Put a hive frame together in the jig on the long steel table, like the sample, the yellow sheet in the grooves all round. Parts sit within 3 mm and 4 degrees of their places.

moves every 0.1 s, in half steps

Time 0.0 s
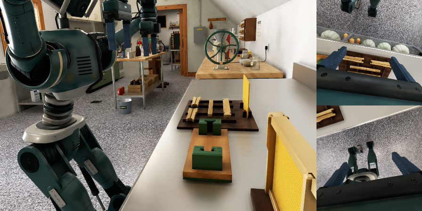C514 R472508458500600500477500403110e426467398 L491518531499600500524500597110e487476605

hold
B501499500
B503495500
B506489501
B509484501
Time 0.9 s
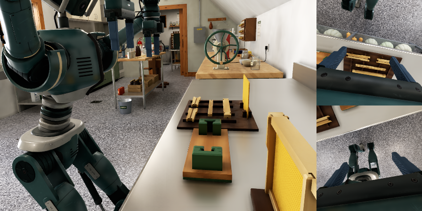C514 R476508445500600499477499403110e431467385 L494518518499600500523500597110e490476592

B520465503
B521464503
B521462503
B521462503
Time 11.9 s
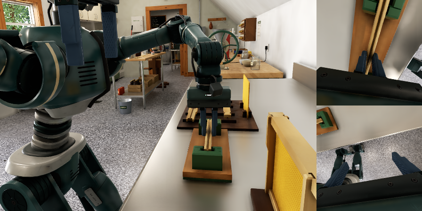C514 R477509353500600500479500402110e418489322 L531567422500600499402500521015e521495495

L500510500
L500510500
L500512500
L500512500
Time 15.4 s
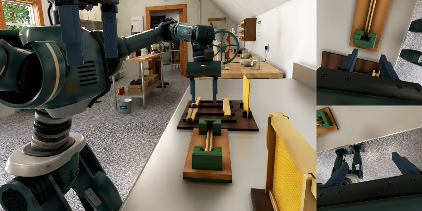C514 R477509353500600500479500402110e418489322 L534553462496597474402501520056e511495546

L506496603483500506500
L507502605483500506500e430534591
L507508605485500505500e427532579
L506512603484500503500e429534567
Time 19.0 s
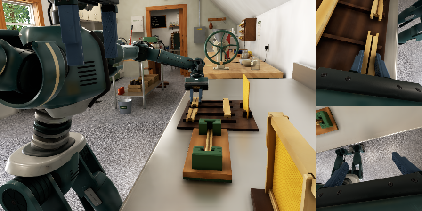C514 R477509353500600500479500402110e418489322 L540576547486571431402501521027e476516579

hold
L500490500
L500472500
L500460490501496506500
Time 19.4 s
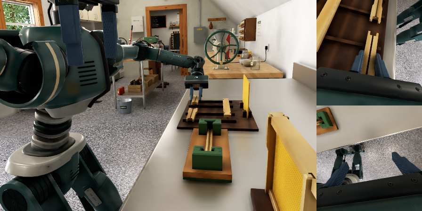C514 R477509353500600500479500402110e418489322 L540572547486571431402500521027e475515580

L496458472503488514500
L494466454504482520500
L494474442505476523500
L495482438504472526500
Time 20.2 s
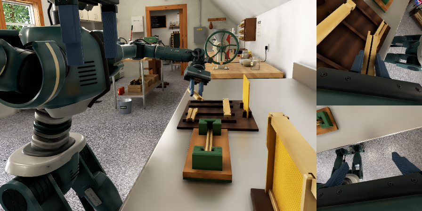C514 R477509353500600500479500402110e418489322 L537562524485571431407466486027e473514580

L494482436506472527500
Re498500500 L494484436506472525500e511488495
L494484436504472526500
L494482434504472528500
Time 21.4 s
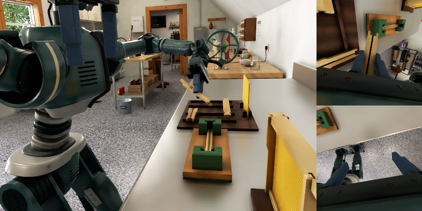C514 R477508353500600500479500402110e418488322 L533552482485571431464431437027e487508574

L496484433504472526500e535476474
L496484433504472528500
L496482433506470527500
L494484434506470527500
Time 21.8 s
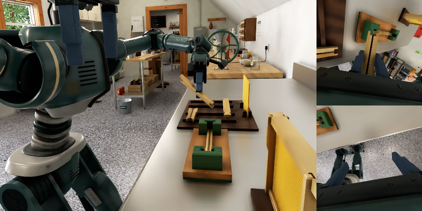C514 R477509353500600500479500402110e418488322 L532548468485571431492430429027e494503568

L494486434504472526500
L494486434504472528500
L494486434506472527500
L496486433506472527500e533462452
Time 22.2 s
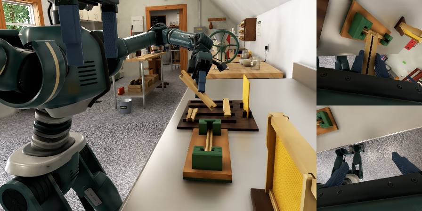C514 R477509353500600500479500402110e418488322 L530545455485571431520434428027e502498559

L494488434504472526500
L496490433504472526500
L494492434506472527500
L493492432506472527500
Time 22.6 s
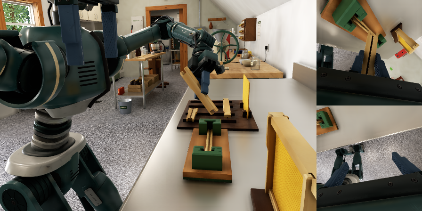C514 R477508353500600500479500402110e418488322 L529544441485571431547443432027e508491548

L493492432506472527500
L496494433504472526500
L496498433504472526500
L495498431504472528500
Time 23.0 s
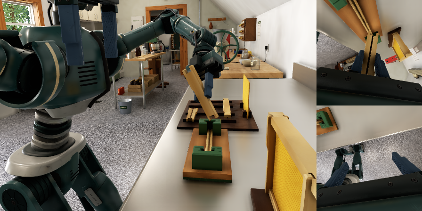C514 R477508353500600500479500402110e418488322 L528543426485570430569457442027e513485535

L493498432506472527500
L493500432506472527500
L494502434506472525500
L494504434504472526500
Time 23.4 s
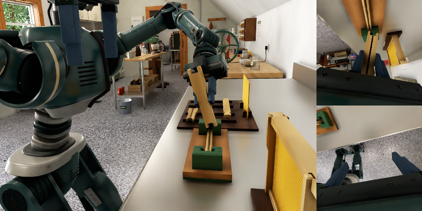C514 R477509353500600500479500402110e418488322 L527543414485571431585473454027e515481521

L493504432504472526500
L494504434504474526500
L495504438506474525500
L497506447505478521500
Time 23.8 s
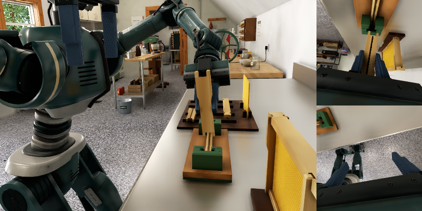C514 R477509353500600500479500402110e418488322 L526544398485570431596494473027e516479506

L497510460503484516500
L497514476502490510500
L498514490
L500510498
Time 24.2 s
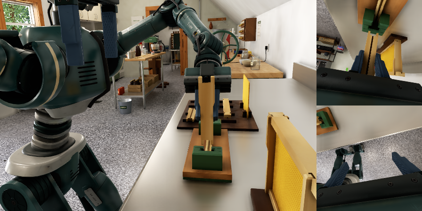C514 R477509353500600500479500402110e418488322 L525547394485571431598500479027e515479500

hold
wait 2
L502502500
L502508502498500500500
L502512502498500502500
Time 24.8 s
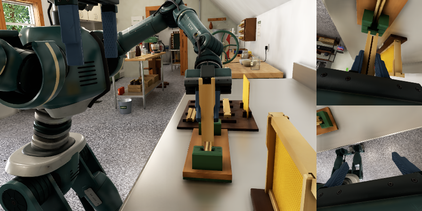C514 R477509353500600500479500402110e418488322 L525547394485570431598500479027e516480500

L500512500
L500510500
L500510500
L500512500
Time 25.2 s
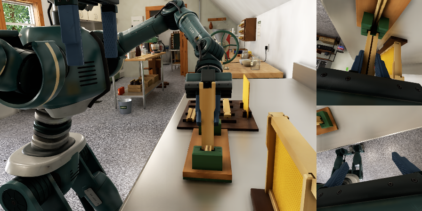C514 R477509353500600500479500402110e418488322 L525550394485570430598501479027e517482500

L500512500
L500512500
L500510500
L500512500
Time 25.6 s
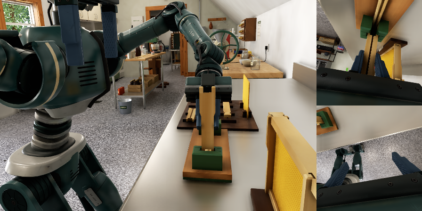C514 R477509353500600500479500402110e418488322 L525552394485570430598501479027e517483499

L500512500
L500512500
L500510500
L500510500
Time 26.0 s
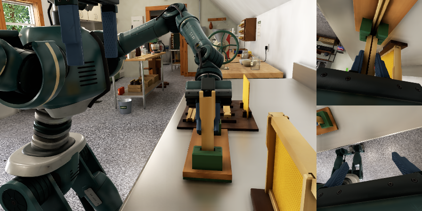C514 R477509353500600500479500402110e418488322 L525555394485570430598501479027e518485499

L500510500
L502512500
L502512500
L500512500
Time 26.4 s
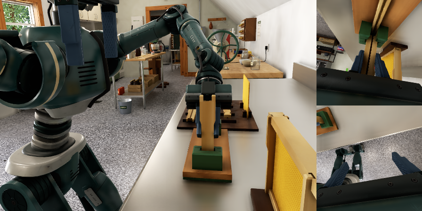C514 R477509353500600500479500402110e418488322 L526557394485570430598501479027e519486499

L500510500
L500510500
L500510500
L500510500
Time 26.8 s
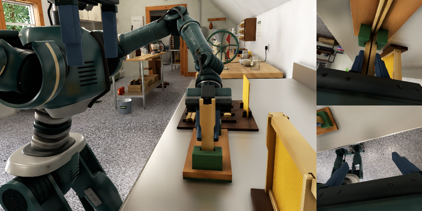C514 R477509353500600500479500402110e418488322 L526559394485570430598501479027e519487498

hold
hold
L500502500500500500523
hold
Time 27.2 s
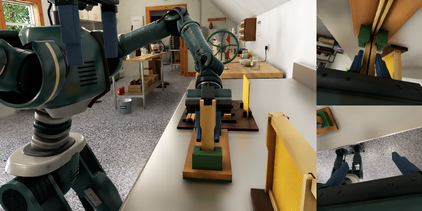C514 R477509353500600500479500402110e418488322 L526560394485570430598501479030e519488498

L500502500
hold
hold
hold
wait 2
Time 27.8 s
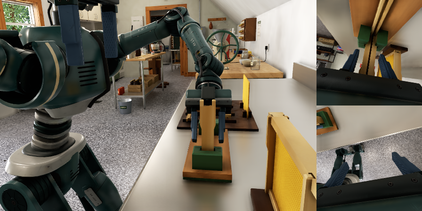C514 R477509353500600500479500402110e418488322 L526560394485570430598501479050e519488498

L503486512
L505470523
L509458533500502498500
L508456537499504496506
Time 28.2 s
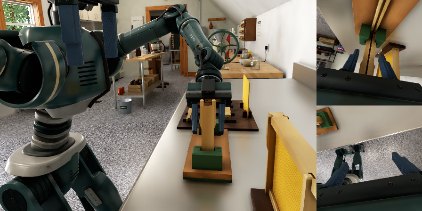C514 R477508353500600500479500402110e418488322 L526555398485570430598500479050e518485503

L507466541497512488500
L504480544496520480500
L504492544494526475500
L503496542494526473500
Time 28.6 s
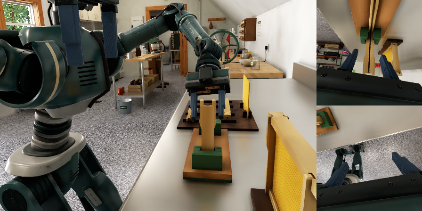C514 R477509353500600500479500402110e418488322 L528550407485570430594487467056e517483513

L503500540496526474500
L503500540496526474500
L503500540494528473500
L503500540494528473500
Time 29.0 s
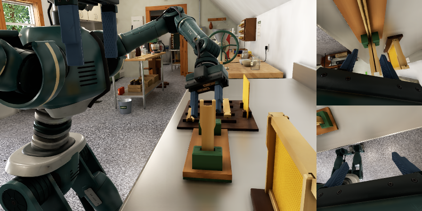C514 R477509353500600500479500402110e418488322 L528550416485570430581468451056e517485522

L503500540494526475500
L503500540494526475500
L503500540494526473500
L503500540496528472500
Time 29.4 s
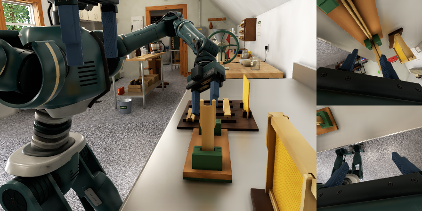C514 R477509353500600500479500402110e418488322 L529550424485570430562451439056e516489532

L501500541496528474500
L501500541494526475500
L501500543494526473500
L501500543496528472500
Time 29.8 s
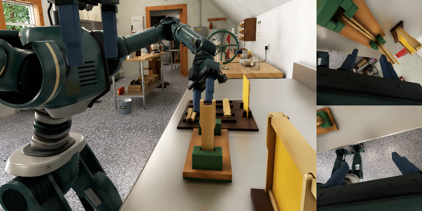C514 R477509353500600500479500402110e418488322 L529549433485570430538439431056e513493541

L501500541496528474500
L501502541494526475500
L501500541494526475500
L501502543494526475500
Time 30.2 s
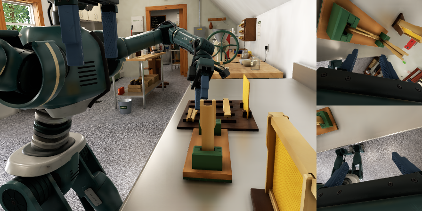C514 R477509353500600500479500402110e418488322 L529549442485570430512431429056e510497549

L501502543494528475500
L501502543496528472500
L501502541496528472500
L499502541494526475500
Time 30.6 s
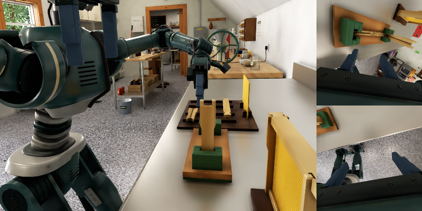C514 R477509353500600500479500402110e418488322 L529550451485570431484429432056e506501556

L501502541494526475500
L501504541494528473500
L501506541496528472500
L501508541496528474500
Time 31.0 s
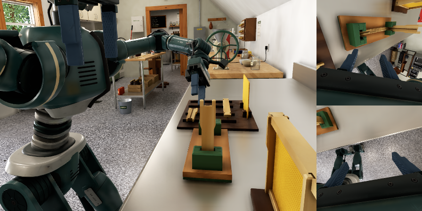C514 R477509353500600500479500402110e418488322 L529551459485570430457432440056e500505563

L501506541494528475500
L501508541494526475500
L499510541494526473500
L500510539494528473500
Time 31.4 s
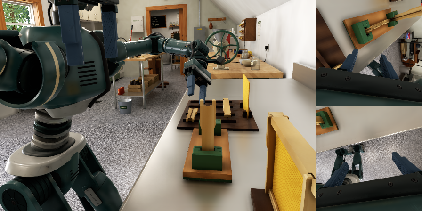C514 R477509353500600500479500402110e418488322 L529552468485570430435440454056e495508568

L500512539494528475500
L500514539496528474500
L500514539496528472500
L500516539494528473500
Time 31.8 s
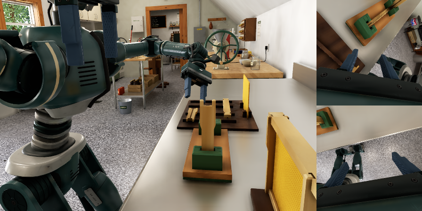C514 R477509353500600500479500402110e418488322 L529555476485571431416454471056e490511572

L500518539494526475500
L500518539496526474500
L500518537496528472500
L500518537494528473500
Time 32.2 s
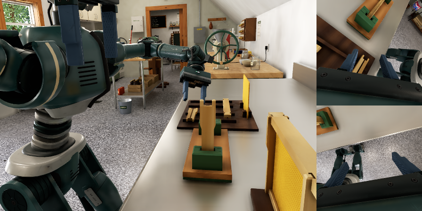C514 R477509353500600500479500402110e418488322 L529558484485571431405471490056e485513575

L500520539494528475500
L502520538494526475500
L501518534494526475500
L499516533497524476500
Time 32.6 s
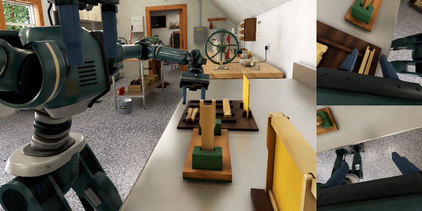C514 R477509353500600500479500402110e418488322 L530562492485570430401489510056e480515577

L500514527498518482500
L499512516497512488500
L500510508498508492500
L501510504
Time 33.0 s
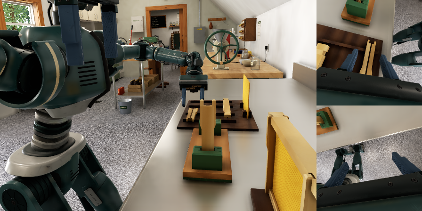C514 R477509353500600500479500402110e418488322 L530565496486571431402500520056e478515578

L500506502500502500500
hold
L500500500500500500500
hold
L500504500
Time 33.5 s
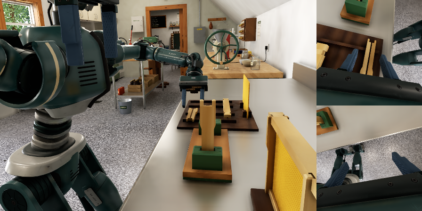C514 R477509353500600500479500402110e418488322 L530566496485571431402500521056e478515578

L496516501
L494532501
L494538501
L498538500
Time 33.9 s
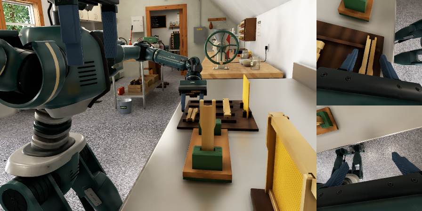C514 R477509353500600500479500402110e418488322 L529571496485571431402500521056e478516578

L498530502
L500520502500502500500
L500510500
hold
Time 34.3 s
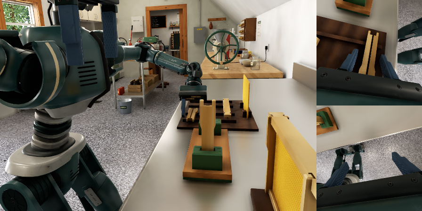C514 R477509353500600500479500402110e418488322 L529576496485570431402500521056e479517578

hold
hold
L500498500500500500461
hold
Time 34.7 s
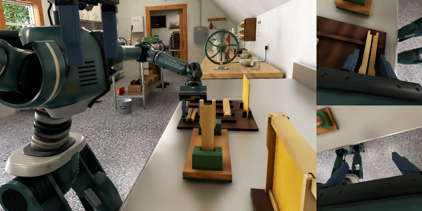C514 R477509353500600500479500402110e418488322 L529576496485571431402500521046e479517578

hold
hold
hold
hold
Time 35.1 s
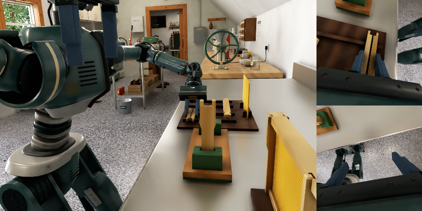C514 R477509353500600500479500402110e418488322 L529576496485571431402500521027e479517578

L500490500
L500472500
L501460494506500499500
Re500500500 L502456483516500497500e513482495
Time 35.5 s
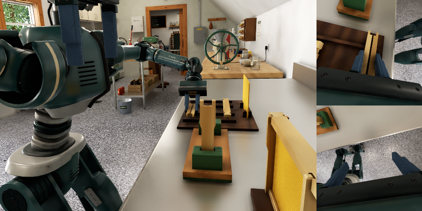C514 R477508353500600500479500402110e418488322 L529570495485573433402500521027e478516578

L507460474527500494500
L507466468535498492500
L506472464537498492500
L506472464537500490500
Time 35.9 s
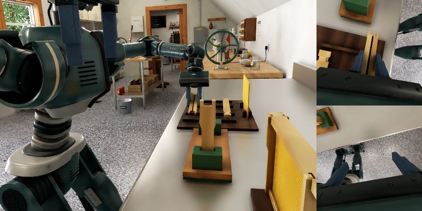C514 R477509353500600500479500402110e418488322 L530563489490588453402500521027e486512574

L506470464537500492500
L506470464539498491500
L508470463539498491500
L508470463537500492500
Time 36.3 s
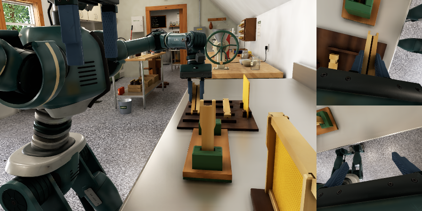C514 R477509353500600500479500402110e418488322 L531557481496598479402500521027e500504563

L508470461537500492500e558446420
L508470461537500492500
L508470461539500491500
L508470461539500491500
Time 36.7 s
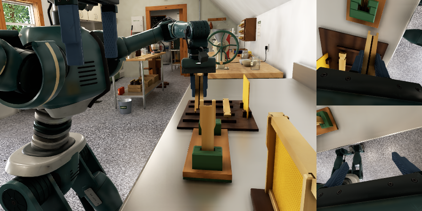C514 R477509353500600500479500402110e418488322 L533551473501600507402500521027e511494545

L508470461539500491500
L508472461537500492500
L508476459537500492500
L507480458537500492500e506458386
